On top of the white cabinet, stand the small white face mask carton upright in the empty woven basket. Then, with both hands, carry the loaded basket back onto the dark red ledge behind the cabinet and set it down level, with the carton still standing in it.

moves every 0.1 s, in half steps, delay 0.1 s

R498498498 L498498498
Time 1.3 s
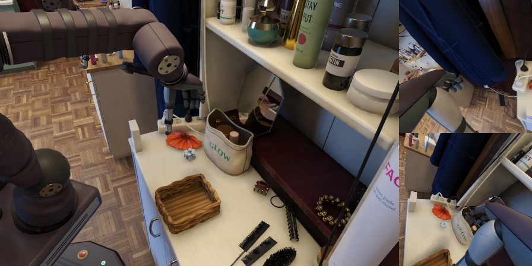C538 R490608402500600500535500594114t515476637i521609641m504609641r487610636l472611618e404544335 L416601479500600500465500406114t515524637i521391641m504391641r487390636l472389618e316544436

hold
Ri501500500r500488501l500497502
Ri502500500m501500500r501451491l498472508
Ri502500500m502500500r502429464l501433494
Rm502500500r504441438l505425459
Ri501500500r502472452l506455439
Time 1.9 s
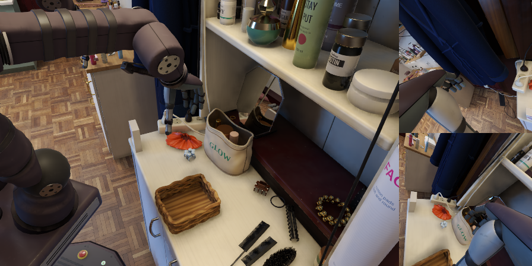C538 R490608402500600500535500594114t515475637i523609641m505609641r489559624l470576626e404544335 L416601479500600500465500406114t515524637i521391641m504391641r487390636l472389618e316544436

hold
Rr501499492l502501484
Rr500501494l501502495
Rr500501495l501501497
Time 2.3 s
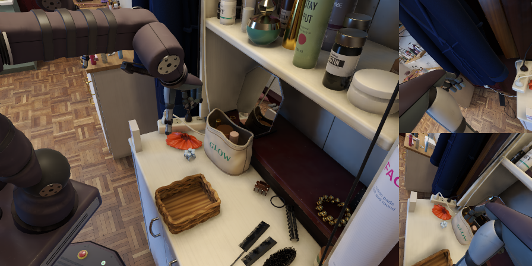C538 R490608402500600500535500594114t515475637i524609641m506609641r491531575l477530566e404544335 L416601479500600500465500406114t515524637i521391641m504391641r487390636l472389618e316544436

Li501500500r500512501l500503502
Li502500500m501500500r501549491l498528508
Li502500500m502500500r502571464l501567494
Lr504559438l505575459
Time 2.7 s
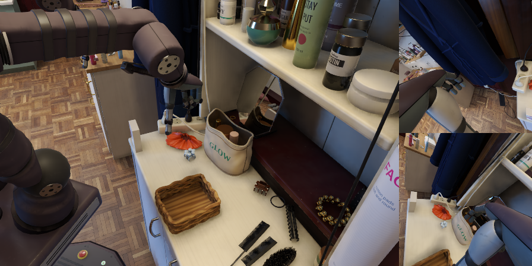C538 R490608402500600500535500594114t515475637i524609641m506609641r491532570l478531563e404544335 L416601479500600500465500406114t515524637i522391641m504391641r488410636l471398622e316544436

Li501500500r502528452l506545439
hold
Lr501501492l502499484
Lr500499494l501498495
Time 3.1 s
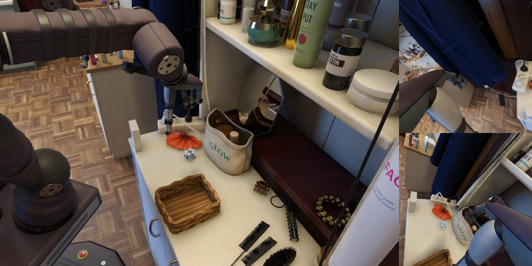C538 R490608402500600500535500594114t515475637i524609641m506609641r491532570l478531563e404544335 L416601479500600500465500406114t515525637i524391641m506391641r491469577l476470568e316544436

Re504504491 Lr500499495
Re510508480
Re514512469
Re517516464
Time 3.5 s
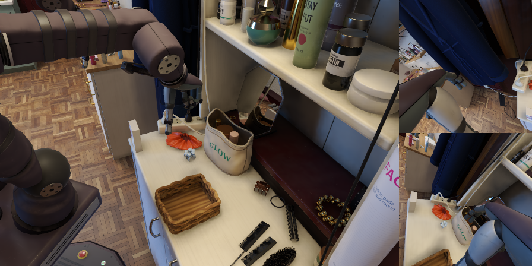C538 R490608402500600500535500594114t515475637i524609641m506609641r491532570l478531563e405545334 L416601479500600500465500406114t515525637i524391641m506391641r491468571l477468563e316544436

Re519518462
R496498503t500506502i500493500m500493500e518518466 L498500500t500494502i500507500m500507500
R488496513500506500500t500511502i500488500m500488500e504510481 L497500505500506498500t500489502i500512500m500512500
R477494525500512500500i500488500m500488500 L496500509497512496500i500512500m500512500
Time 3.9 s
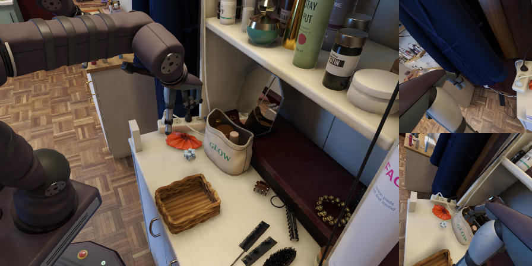C538 R490608402500600500535500594114t515477638i524607641m506608641r491532570l478531563e408548327 L416601479500600500465500406114t515523638i524393641m506392641r491468570l477468563e316544436

R458490545502520502500t500513500i500489500m500488500 L491500516494522493500t500487500i500512500m500512500
R443486563502528502500t500513500i500488500m500488500 L488500521492528491500t500487500i500512500m500512500
R428484580505536503500t500513500i500488500m500488500e449490529 L485502527490536490500t500487500i500512500m500512500
R421482592505542503500t500512500i500488500m500488500e442488538 L486502531487540488500t500488500i500512500m500512500
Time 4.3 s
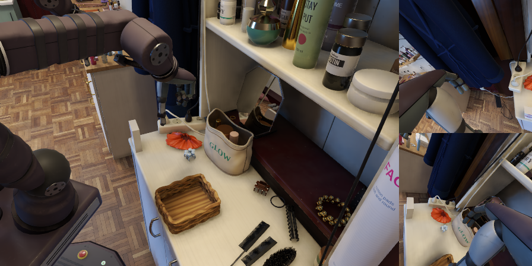C538 R483606411499600501547500588078t515496640i524588641m506589641r491532570l478531563e401547330 L416601482503600496453498412077t515504640i524412641m506411641r491468570l477468563e311545436

R418480596505544503500t500512500i500488500m500488500 L486502533487542486500t500488500i500512500m500512500
R418480596505544503500t500505500i500497499m500498499r500500499 L488502533487542486500t500489500i500512500m500512500e466522535
R419482594505542505500t501521498i499490498m500491497r500501497l500501498 L488502533489542486500i500512500m500512500e466532552
R421482592505540505500t500499500i500497500m500496500r500501500l500501500 L490502531489540488500t500495500i500505500m500505500e463552581
